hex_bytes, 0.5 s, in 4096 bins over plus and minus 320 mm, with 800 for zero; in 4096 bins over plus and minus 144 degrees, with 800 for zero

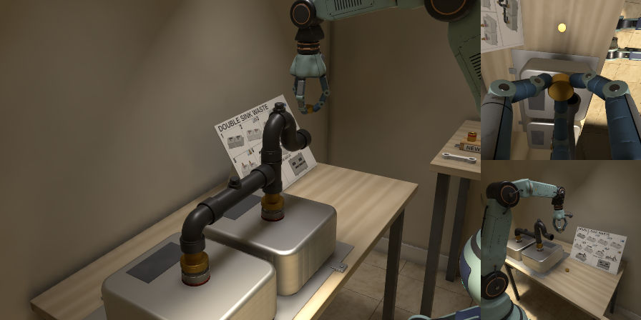R 167 372 1236, 0 100 1, 49 1 -87, 25, tips 0 -21 146, 18 10 146, -17 10 146. Base. Camera 725, -2 39 92, 100 5 0

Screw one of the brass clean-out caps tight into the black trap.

5A195D5D57FF7FE69FED5800800800800800800800800800800800800
